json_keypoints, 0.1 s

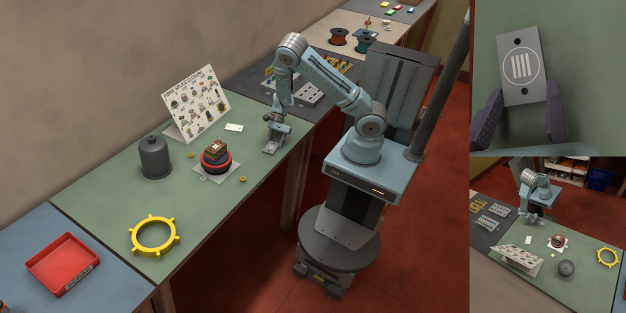R 179 -372 15, 67 10 -73, 14 -99 0, 49. Camera 1303 264 1040, -61 -45 -66, -60 80 0
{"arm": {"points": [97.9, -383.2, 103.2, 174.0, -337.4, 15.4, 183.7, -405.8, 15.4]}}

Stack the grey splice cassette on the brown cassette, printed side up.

{"arm": {"points": [98.2, -382.9, 113.2, 175.0, -341.4, 25.4, 183.5, -401.3, 25.4]}}
